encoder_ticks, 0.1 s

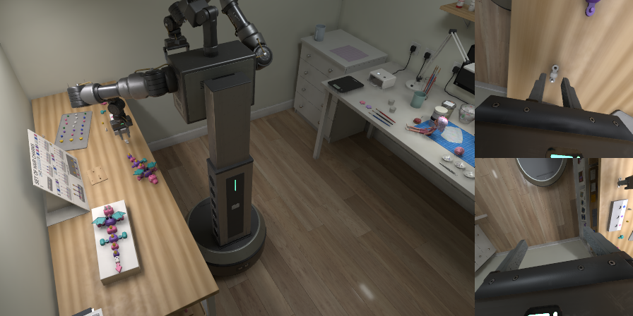R joints 141 -11 -129 98 -33 43 -156, 455 34 417, 0 0 -100, 0 100 0, 110. L joints 67 59 -100 102 -63 -17 134, 411 420 46, 0 0 -100, -9 100 0, 31. Torso joints 826. Base. Camera -1262 539 1299, 66 -33 -68, -45 -89 0
3650,1926,582,3168,1671,2534,271,110,2807,2723,910,3209,1336,1850,3578,31,826,0,0,2048

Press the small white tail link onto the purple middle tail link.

3650,1926,582,3169,1671,2534,271,110,2804,2724,911,3209,1341,1847,3584,31,826,0,0,2048
